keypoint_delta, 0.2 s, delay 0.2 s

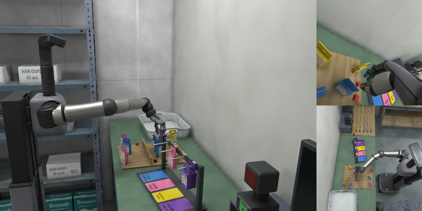R 15 559 1466, 1 100 -1, 88 -1 -47, 13, tips 13 26 105, 20 52 105, 5 53 105, -9 34 55. Base. Camera 721, 0 26 97, 100 -1 0

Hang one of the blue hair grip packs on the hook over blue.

R498526506496501504504501499t500500500i500500500m500499500r500500499 B500500500
